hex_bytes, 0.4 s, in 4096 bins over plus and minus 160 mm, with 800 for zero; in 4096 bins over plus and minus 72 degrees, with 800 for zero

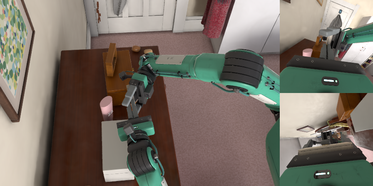R -27 842 526, -38 6 -93, 14 99 0, 99. L -21 841 555, -18 2 98, 97 -14 18, 3. Camera 2246, 1 81 58, 100 -1 0

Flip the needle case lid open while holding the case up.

80A8077FC800800800304806808803800800800DB2
